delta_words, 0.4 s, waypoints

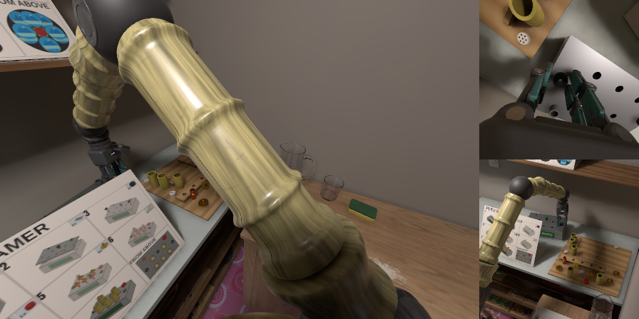R -492 456 540, 0 100 0, -9 0 -100, 35. Base. Camera 571, 0 56 83, 100 0 0

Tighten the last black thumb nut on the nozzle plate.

R right 0 ccw 9 B500500500
